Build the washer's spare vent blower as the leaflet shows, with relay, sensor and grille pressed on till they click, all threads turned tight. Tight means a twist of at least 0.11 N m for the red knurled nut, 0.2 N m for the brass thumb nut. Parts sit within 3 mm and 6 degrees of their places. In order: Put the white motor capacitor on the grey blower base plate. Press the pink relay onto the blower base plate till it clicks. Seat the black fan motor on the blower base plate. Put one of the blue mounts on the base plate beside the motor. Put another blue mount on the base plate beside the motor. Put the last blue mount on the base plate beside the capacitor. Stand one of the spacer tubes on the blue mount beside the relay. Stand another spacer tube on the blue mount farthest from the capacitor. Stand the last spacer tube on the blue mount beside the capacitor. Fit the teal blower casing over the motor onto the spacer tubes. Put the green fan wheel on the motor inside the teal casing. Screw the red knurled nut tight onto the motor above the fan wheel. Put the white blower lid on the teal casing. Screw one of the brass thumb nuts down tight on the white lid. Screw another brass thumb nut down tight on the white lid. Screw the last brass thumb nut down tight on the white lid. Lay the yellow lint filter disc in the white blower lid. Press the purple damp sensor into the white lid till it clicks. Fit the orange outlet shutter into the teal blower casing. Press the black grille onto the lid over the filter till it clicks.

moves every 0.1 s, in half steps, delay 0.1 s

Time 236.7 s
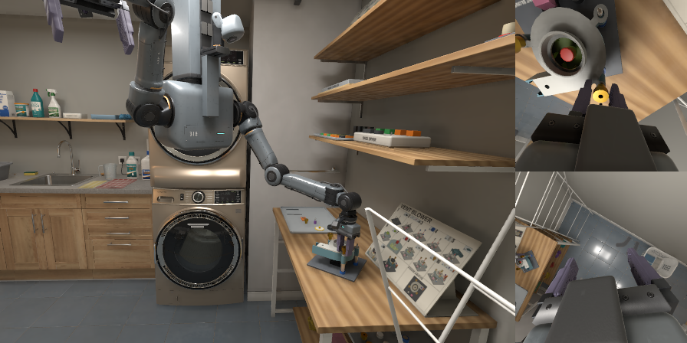C512 R430474369530590469429500430094e419423464 L589634499500600500561500421034e521567556

L500500500500386500500
L502500499502386499500
L499500498502386499500e494500487
L500500500500386500500
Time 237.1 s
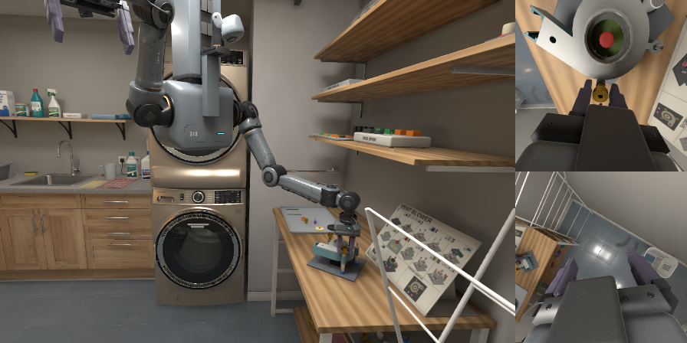C512 R430474369530590469429500430094e419423464 L589634499499600500600501496034e518567553

L501500502500386500500
L502500499502386499500
L502500499502384499500e504474459
L503500501500384500500e510454436
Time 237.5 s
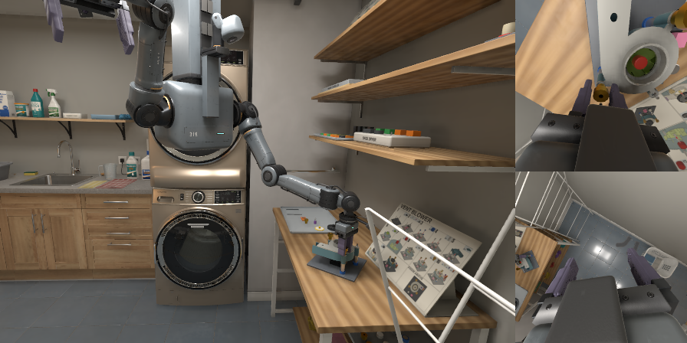C512 R430473369530590469429500430094e418423464 L589634499500600500567501574034e517565548

L500498500500394500500e513444429
L497498499503436501500
L496500501503478501500
hold
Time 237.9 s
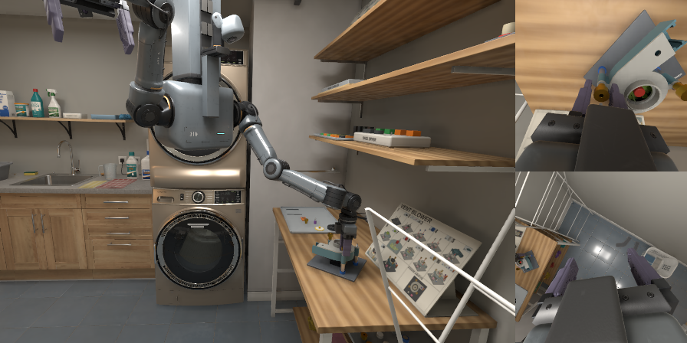C512 R430473369530590469429500430094e419423464 L589634499500600500500500600034e519556536

hold
L500500500500502500466
hold
L500500500500502500500
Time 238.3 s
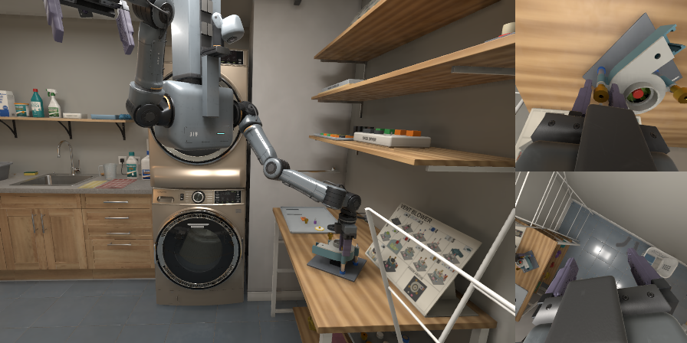C512 R430474369530590469429500430094e419423464 L589634499500600500500500600034e519556536

L502500499500512500500
L502500499500552500500
L500502500500592500500
L500502500500610500500
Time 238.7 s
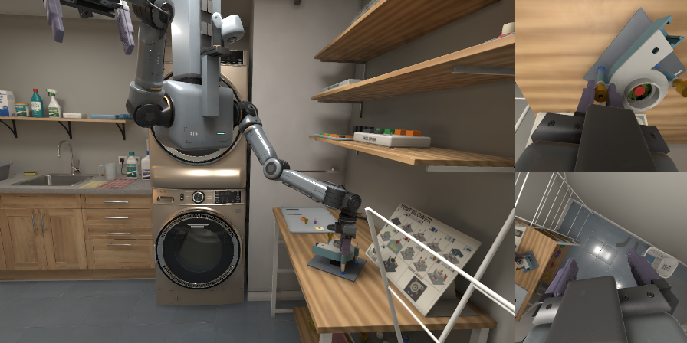C512 R430474369530590469429500430094e419423464 L589634499500600500517500598025e519557537

L500502500500614500500
L500502500500616500500e491530542
L500502500500616500500
L500502500500616500500
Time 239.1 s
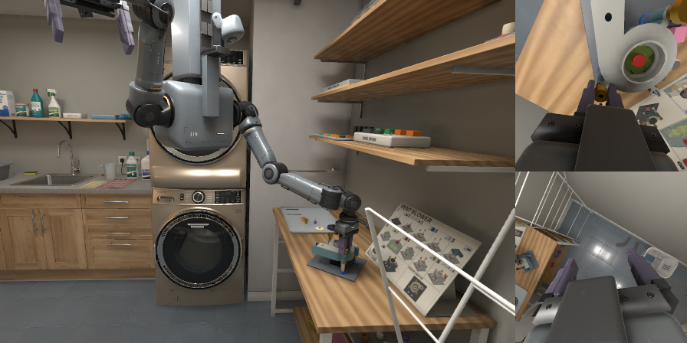C512 R430474369530590469429500430094e418423464 L589634499499600500585501552024e518563545

L500502500500616500500
L500502500500616500500
L500502500500616500500
L500502500500616500500
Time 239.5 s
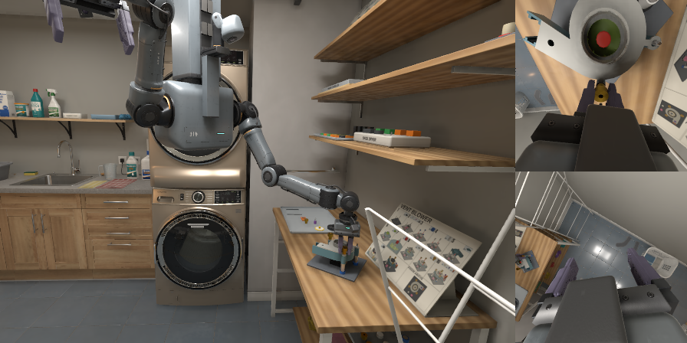C512 R430474369530590469429500430094e419423464 L589634499500600500595500468024e518566551

L502502499500616500500
L502502499500614500500
L502502499500614500500
L502502499500616500500
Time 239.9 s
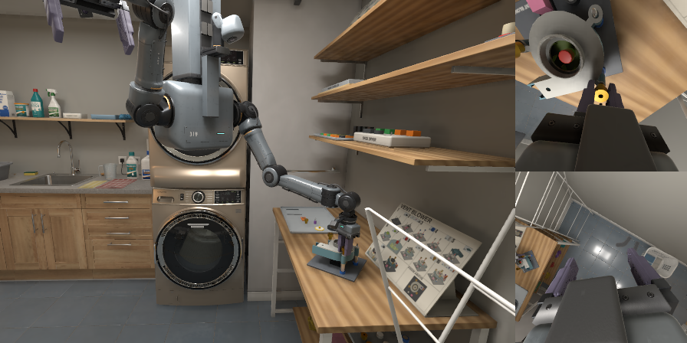C512 R430474369530590469429500430094e419423464 L589634499500600500537500407024e519567555

L502502499500616500500
L502502499500614500500e530486509
L502502499500614500500
L502502499500614500500
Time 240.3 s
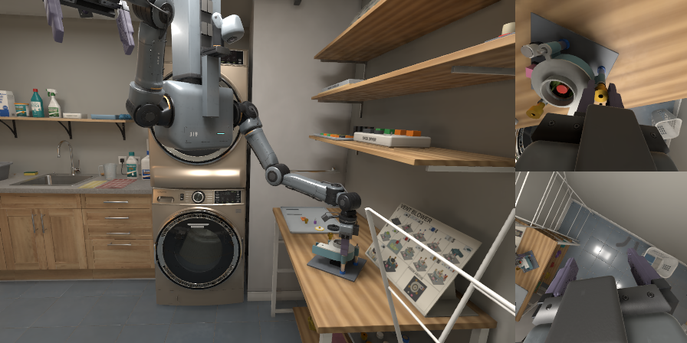C512 R430474369530590469429500430094e419423464 L589634499500600500453500412024e523566557

L502502499500616500500
L501502497500616500500
L501502497500616500500
L501502497500614500500
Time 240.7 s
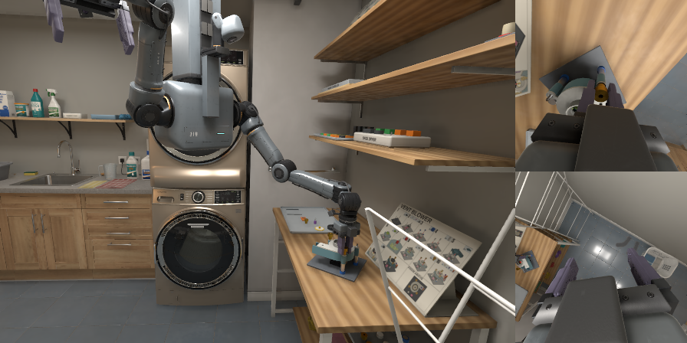C512 R430474369530590469429500430094e418423464 L589634499500600500401500490024e533559558

L501502497500614500500
L501502497500614500500
L501502497500614500500
L499502498500616500500
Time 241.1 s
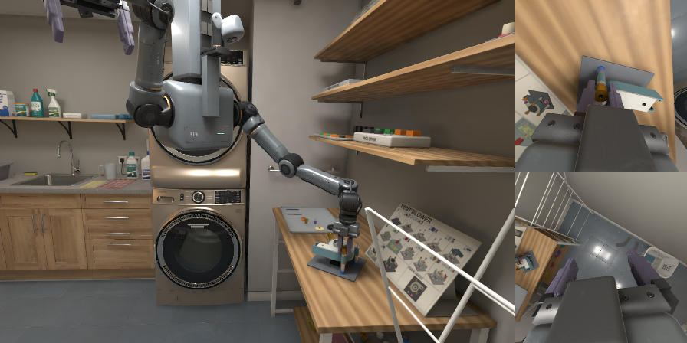C512 R430474369530590469429500430094e418423464 L589634499500600500420500561024e538554558

L499502498500616500500
L499502498500614500500
L499502498500614500500
L499502498500614500500
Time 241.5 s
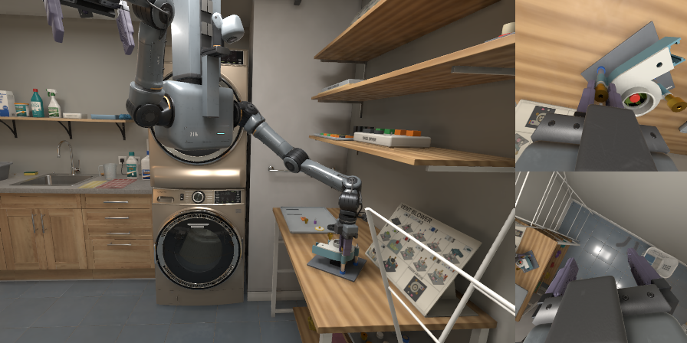C512 R430474369530590469429500430094e418423464 L589634499500600500495500600024e544548557

L499502498500614500500
L499502498500614500500
L499502498500614500500
L500502500500614500500
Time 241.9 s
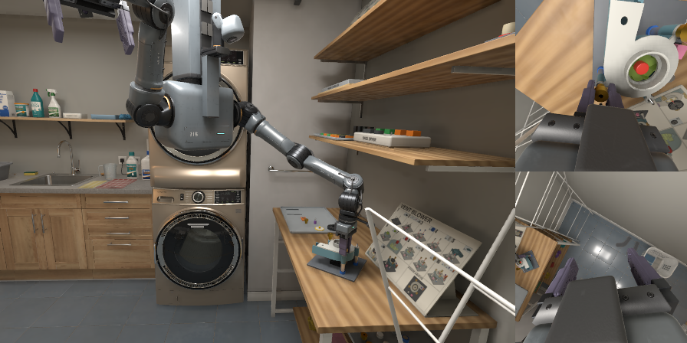C512 R430474369530590469429500430094e418423464 L589635499500600500573500568024e546544556

L500502500500614500500e504490492
L500502500500614500500
L500502500500606500500
L500502500500568500500
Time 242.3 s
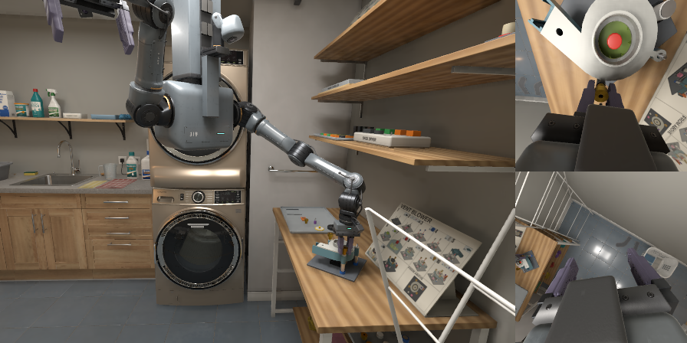C512 R430474369530590469429500430094e418423464 L589635499500600500599500489024e548541555

hold
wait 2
L500502500500498500510
hold
L500502500500496500500
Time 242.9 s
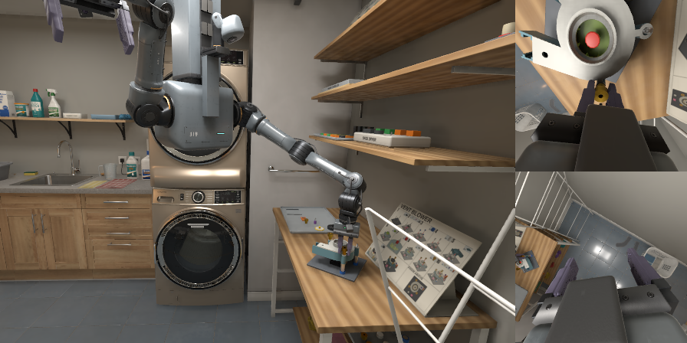C512 R430474369530590469429500430094e419423464 L589635499500600500591500459024e549539555

L500502500500488500500
L500502500500448500500
L499500498500406500500
L499500498500388500500
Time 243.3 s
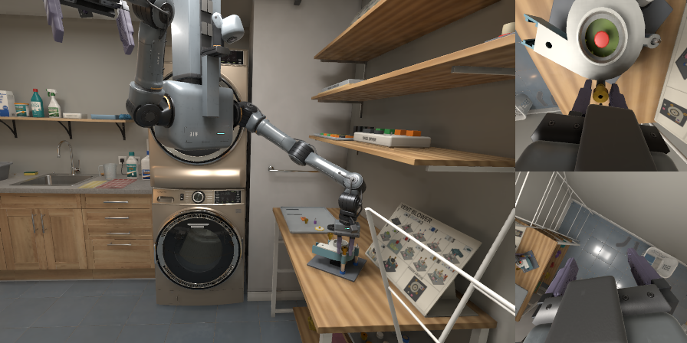C512 R430474369530590469429500430094e419423464 L589635499500600500599500485034e548540555

L502500499500384500500
L500500500500384500500
L500500500500386500500e487522506
L500500500500386500500
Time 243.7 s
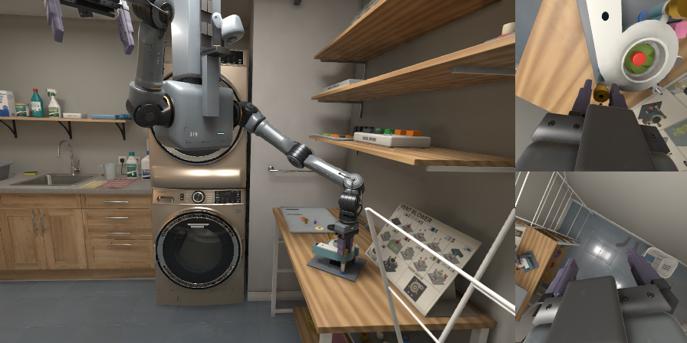C512 R430473369530590469429500430094e418423464 L589635499500600500575500566034e547543556

L500502500500386500500
L502500499502386499500
L500500500500384500500
L500500500500384500500
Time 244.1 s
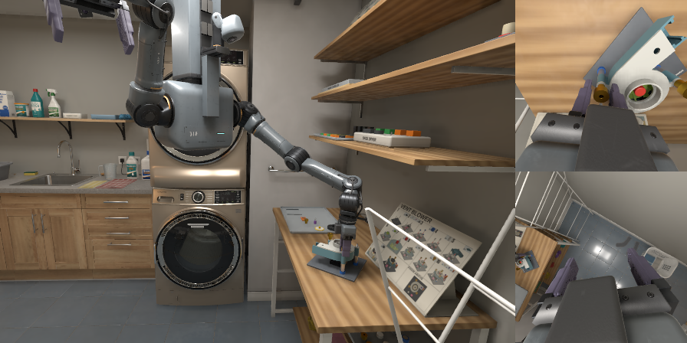C512 R430473369530590469429500430094e419423464 L589635499500600500498500600034e544547557

L501502502500386500500
L501500497500386500500e476530504
L498500501500386500500
L498500501500386500500
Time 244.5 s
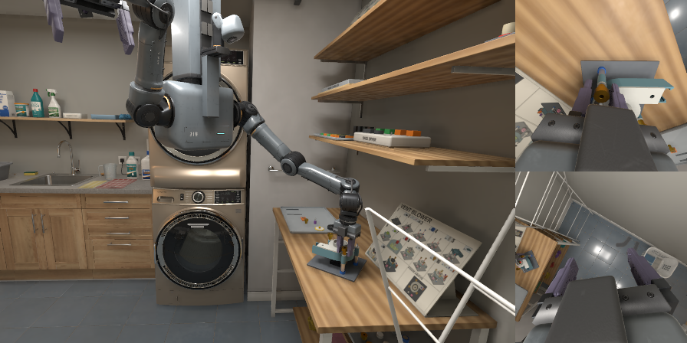C512 R430474369530590469429500430094e418423464 L589635499500600500416500554034e538555558

L503500501500386500500
L502500499500386500500
L499502498500386500500
L498502501500386500500
